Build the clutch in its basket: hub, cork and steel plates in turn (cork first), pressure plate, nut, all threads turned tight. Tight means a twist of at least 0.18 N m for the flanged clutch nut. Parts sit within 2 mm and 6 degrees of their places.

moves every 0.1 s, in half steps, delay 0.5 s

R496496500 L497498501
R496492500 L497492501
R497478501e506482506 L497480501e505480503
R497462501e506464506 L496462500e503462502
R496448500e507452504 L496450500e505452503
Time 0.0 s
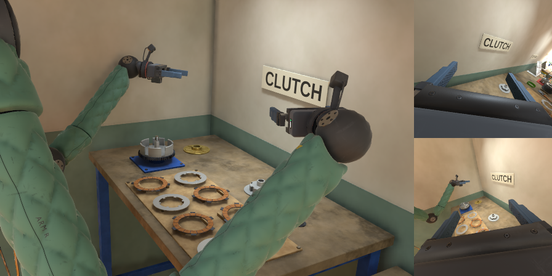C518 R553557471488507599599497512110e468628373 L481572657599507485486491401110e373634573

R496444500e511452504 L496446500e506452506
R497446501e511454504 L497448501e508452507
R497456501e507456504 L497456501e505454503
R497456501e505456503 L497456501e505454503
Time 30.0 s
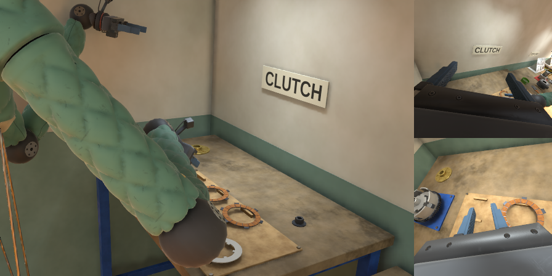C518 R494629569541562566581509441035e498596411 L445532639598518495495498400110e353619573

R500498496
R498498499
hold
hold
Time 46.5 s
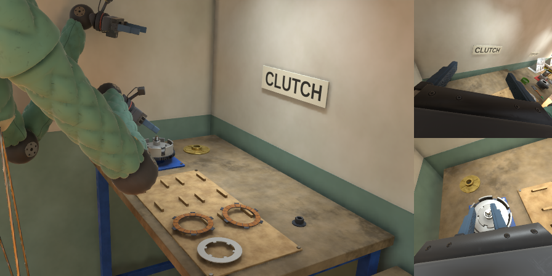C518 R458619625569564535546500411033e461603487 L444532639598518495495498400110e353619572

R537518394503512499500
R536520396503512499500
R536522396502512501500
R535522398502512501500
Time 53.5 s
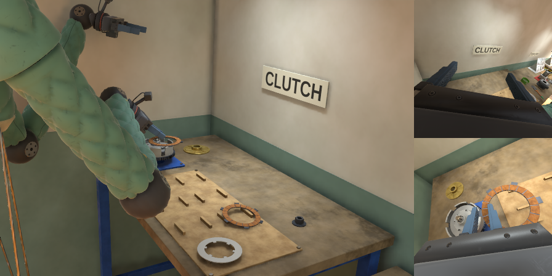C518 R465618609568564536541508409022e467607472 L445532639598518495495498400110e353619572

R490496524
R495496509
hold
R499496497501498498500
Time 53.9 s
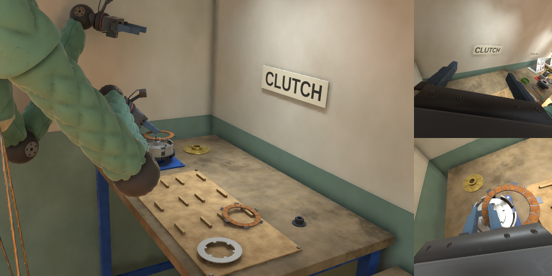C518 R456620631565564541548508413022e460602489 L444532640598518495495498400110e353619572

hold
R499496497500500500500
R499498497
R500506496
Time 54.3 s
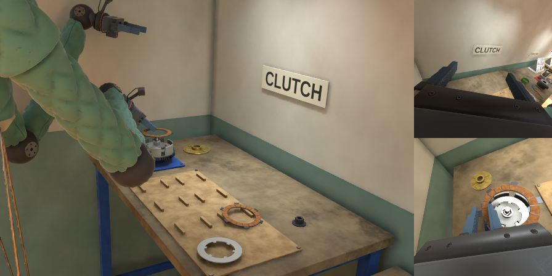C518 R454621638564564542549509413022e457600495 L445532639598518495495498400110e353619572

R500516496
R500528496
R500534496503500499500
R500530496
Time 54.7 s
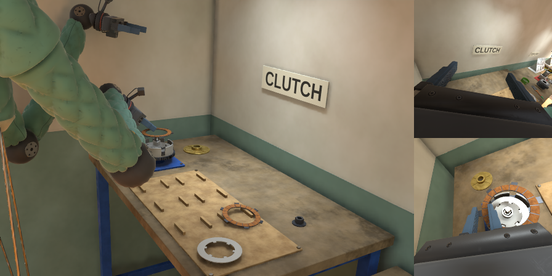C518 R453620638564564543549509413022e457600495 L445532639598518495495498400110e353619572

R499522497
R499510497
R499504497500500500510
R499500497500500500508
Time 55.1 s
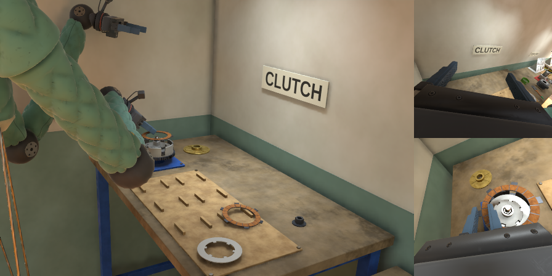C518 R454624638564564543549509413022e456601494 L444532639598518495495498400110e353619572

hold
hold
R500496496
R499486497
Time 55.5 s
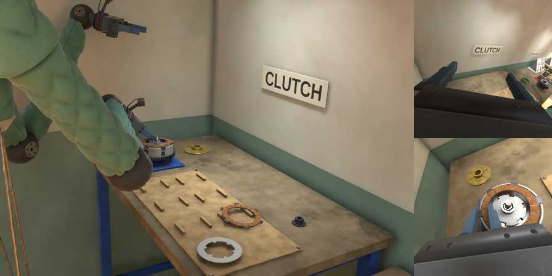C518 R454630638564563543549509413022e455602493 L445532639598518495495498400110e353619572

R500470496
R504446486
R508434470500500500503
R521454440498502499500
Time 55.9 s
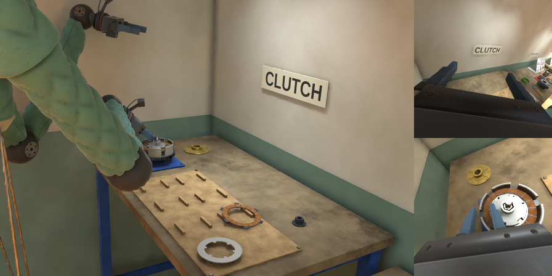C518 R454630638564563543549509413030e455602493 L445532639598518495495498400110e353619572

R533484413498504499505
R541504394
R539508395498502499500
R538510397498504499500
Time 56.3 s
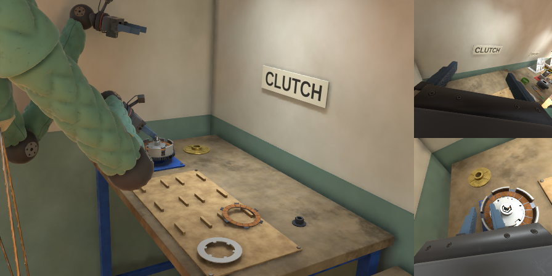C518 R454623636564564543549509414030e459601491 L444532640598518495495498400110e353619572

R538510397498504499500
R538512397e527518411
R539512395497502498500
R536512396497504498500
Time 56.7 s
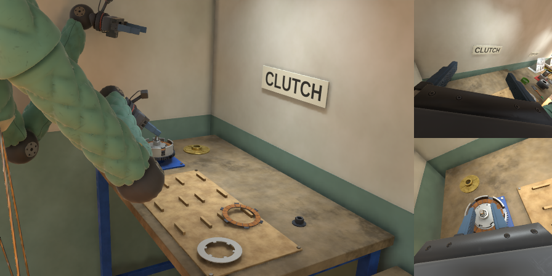C518 R460620620565564542548509413035e465605479 L445532639598518495495498400110e353619572

R538510397498504499500
R538512397
R539512395498504499500
R538512397
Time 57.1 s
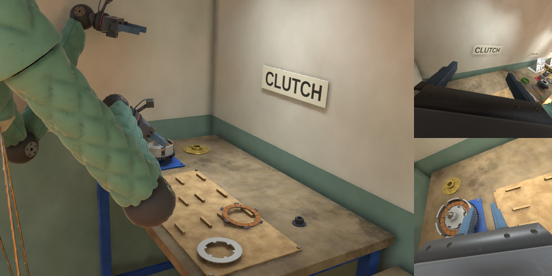C518 R469623596566564540547507412035e474610454 L444532639598518495495498400110e353619573

R538512397498504499500
R539512395
R537512399498502499500
R539512395497504498500
